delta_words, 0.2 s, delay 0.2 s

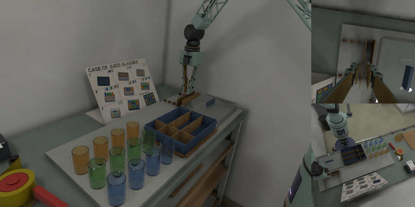R 220 418 1181, 0 100 0, 77 0 -64, 20. Camera 1363, 2 40 91, 100 -5 0

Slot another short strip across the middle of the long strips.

R down 28 tipaway 0
